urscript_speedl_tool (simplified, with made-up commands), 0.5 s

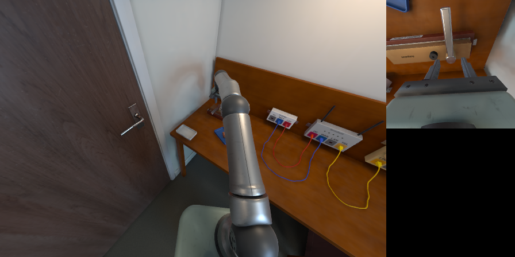R 192 580 760, 15 97 19, -79 0 62, 52. Camera 1458, 0 75 66, 100 0 0

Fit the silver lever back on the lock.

speedl(in_tool([0.069, -0.049, -0.126, 0.00, 0.00, 0.00]), a=5)
rq_move(134)
